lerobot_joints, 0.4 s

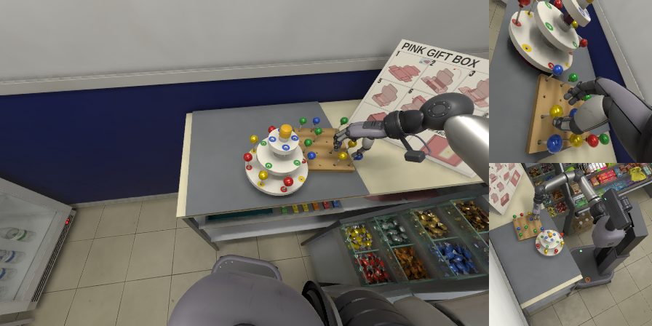R joints 119 74 68 99 -57 -67 -44, 473 -235 113, 0 0 -100, 43 90 0, 34, tips 13 16 105, 20 62 105, 5 62 105, -8 34 55. Torso joints 711. Base. Head 9 56. Camera 120 9 511, 55 9 -83, 16 -99 0
{"j1.pos": 119.1, "j2.pos": 73.8, "j3.pos": 67.6, "j4.pos": 99.4, "j5.pos": -56.6, "j6.pos": -66.7, "j7.pos": -44.4, "grip.pos": 42, "thumb_x.pos": 12.9, "thumb_y.pos": 15.8, "thumb_z.pos": 104.6, "index_x.pos": 20.1, "index_y.pos": 62.4, "index_z.pos": 105.1, "middle_x.pos": 5.4, "middle_y.pos": 62.5, "middle_z.pos": 104.8, "ring_x.pos": -8.1, "ring_y.pos": 33.7, "ring_z.pos": 55.1, "t1.pos": 710.6, "forward.pos": 0.0, "left.pos": 0.0, "turn_left.pos": 0.0, "pan.pos": 9.2, "tilt.pos": 56.3}

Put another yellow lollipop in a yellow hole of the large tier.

{"j1.pos": 117.9, "j2.pos": 75.7, "j3.pos": 66.4, "j4.pos": 102.3, "j5.pos": -59.2, "j6.pos": -62.4, "j7.pos": -45.5, "grip.pos": 42, "thumb_x.pos": 12.2, "thumb_y.pos": 16.1, "thumb_z.pos": 104.7, "index_x.pos": 20.0, "index_y.pos": 61.7, "index_z.pos": 105.1, "middle_x.pos": 5.4, "middle_y.pos": 62.5, "middle_z.pos": 104.8, "ring_x.pos": -8.1, "ring_y.pos": 33.8, "ring_z.pos": 54.6, "t1.pos": 710.6, "forward.pos": 0.0, "left.pos": -0.1, "turn_left.pos": 0.0, "pan.pos": 9.2, "tilt.pos": 56.3}
